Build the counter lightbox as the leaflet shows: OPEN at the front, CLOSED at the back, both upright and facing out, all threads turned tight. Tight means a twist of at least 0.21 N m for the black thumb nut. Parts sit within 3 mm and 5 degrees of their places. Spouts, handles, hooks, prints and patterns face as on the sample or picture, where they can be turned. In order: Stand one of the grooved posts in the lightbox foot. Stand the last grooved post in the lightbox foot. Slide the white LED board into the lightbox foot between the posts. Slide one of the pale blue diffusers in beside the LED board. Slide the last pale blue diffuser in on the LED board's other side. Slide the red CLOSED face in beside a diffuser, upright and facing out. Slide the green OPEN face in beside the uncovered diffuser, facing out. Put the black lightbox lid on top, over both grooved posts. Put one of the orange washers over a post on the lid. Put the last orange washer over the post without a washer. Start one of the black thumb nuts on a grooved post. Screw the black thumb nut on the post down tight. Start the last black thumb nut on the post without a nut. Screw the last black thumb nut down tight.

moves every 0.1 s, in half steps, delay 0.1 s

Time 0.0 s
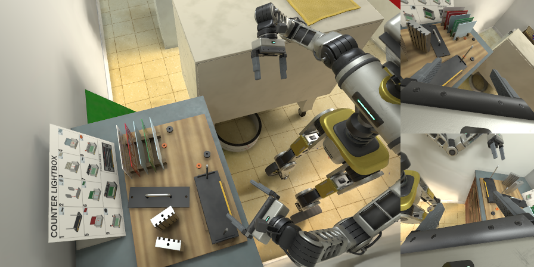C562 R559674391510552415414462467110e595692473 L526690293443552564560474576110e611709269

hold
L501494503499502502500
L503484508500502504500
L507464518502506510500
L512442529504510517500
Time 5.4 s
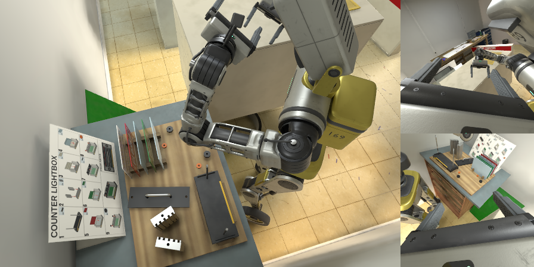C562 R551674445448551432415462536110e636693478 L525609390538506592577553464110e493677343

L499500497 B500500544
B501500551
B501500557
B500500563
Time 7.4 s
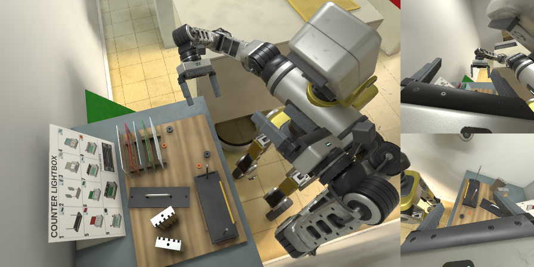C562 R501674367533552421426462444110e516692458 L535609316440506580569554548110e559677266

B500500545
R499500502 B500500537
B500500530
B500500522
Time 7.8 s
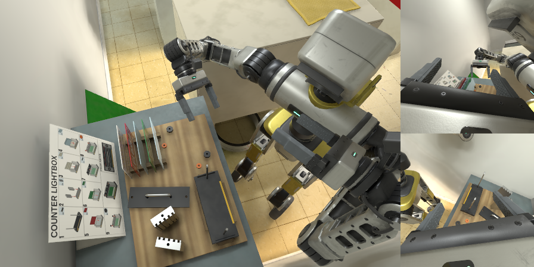C562 R501674356543552426434462436110e503692447 L542609309430506571562553557110e572677262

B500500513
R499500502 L499500502
hold
hold
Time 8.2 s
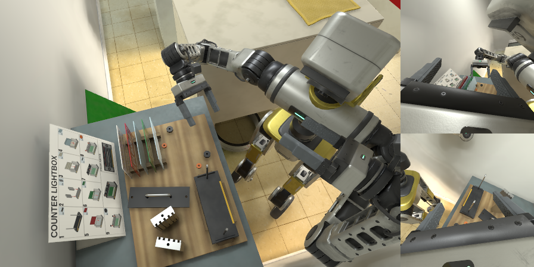C562 R501674353545552427436462433110e500692443 L543609308428506569561553559110e577677261

hold
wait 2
R499500497
R500500496501500498500
R499500491500502496500e495504491
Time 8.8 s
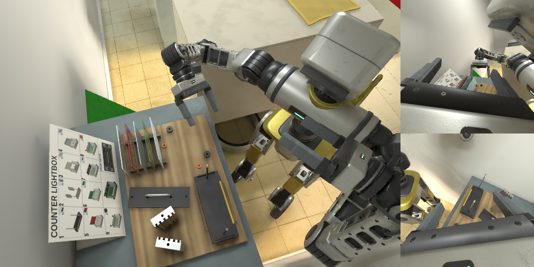C562 R501674353545551427436462434110e500692443 L543609308428506569561553559110e577677261

R499500487500502494500e492508488
R497500481500502494500e487506484
R496500479501504492500e485504483
R498500475502504490500e484504480
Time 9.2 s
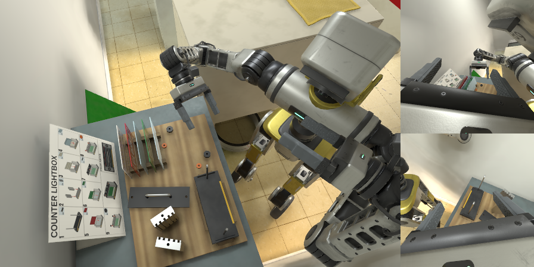C562 R501674349546550426433466435110e497693440 L543609308428506569561553559110e577677261

R499500471504504491500e482504477
R501500468505504489500e479504474
R501500466505504489500e479502474
R501500461505504489500e478500471
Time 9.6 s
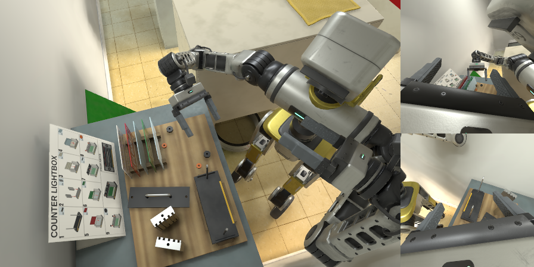C562 R501674343548548427429473435110e494694436 L543609308428506569561553559110e577677261

R502500460507504488500e475498468
R503502456507504488500e474496465
R504502454509506489500e473492467
R504502454511506489500e472488464
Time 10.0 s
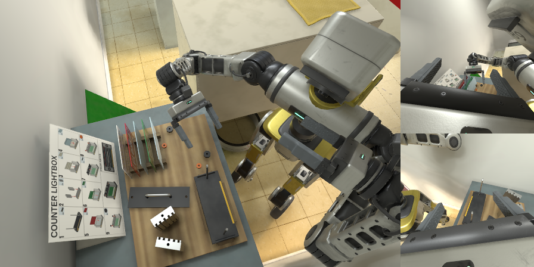C562 R502674334550548428425482436110e489693429 L543609308428506569561553559110e577677261

R504502454513506490500e472484464
R505504452512508492500e473480462
R507506453514510493500e474478465
R506508455516510494500e473472467
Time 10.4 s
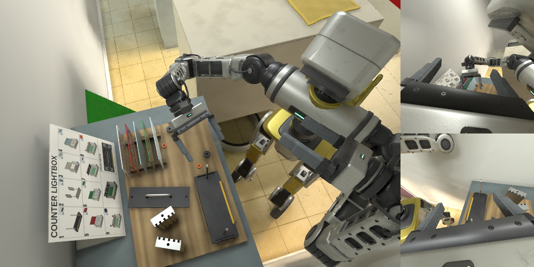C562 R503675324550551430421494439110e483690421 L543609308428506569561553559110e577677261

R503508456515510495500e475466468
R501510457516512498500e477466473
R500512459515514500500e479462472
R496514464517516501500e480458474
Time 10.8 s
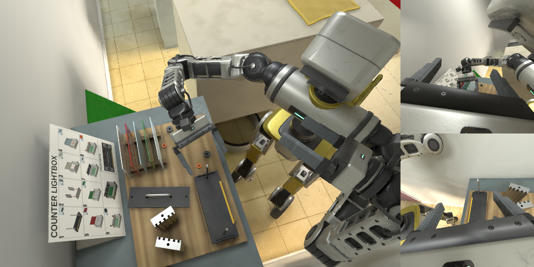C562 R503677315546558433416503445110e477683414 L543609308428506569561553559110e577677261

R493514466517516501500e482456475
R488516471514518502500e486456481
R485516474514518504500e488456486
R479514478513520505500e491454485
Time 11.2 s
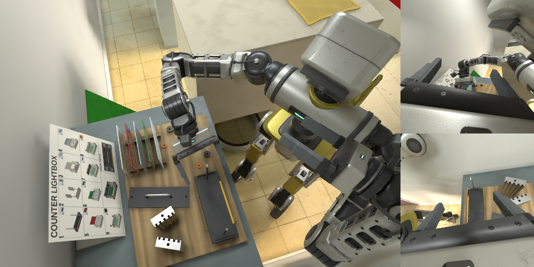C562 R502680308537567435410508457110e473674409 L543609308428506569561553559110e577677261

R476514479513520505500e492456488
R475514483510520507500e495454491
R471512488510520507500e496458494
R467510490508520506500e497462497
